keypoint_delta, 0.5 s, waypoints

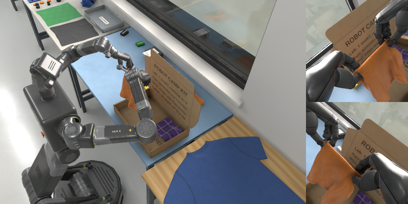R -72 1058 1124, -12 97 19, 54 -10 83, 3, tips 17 42 122, 22 61 126, 5 59 126, -13 52 122, -27 53 110. L -155 1057 1238, 14 98 -17, -96 10 -25, 0, tips 17 -45 122, 24 -61 126, 5 -60 126, -13 -52 122, -27 -55 109. Base. Camera 1385, 0 74 68, 100 -1 0

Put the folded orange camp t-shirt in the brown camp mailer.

R501500500503500504498501496t502526486i498479491m500489495r500500500l500500500 L500500502504499501495500499t502476487i497520492m500511495r500500500l500499500 B497455501
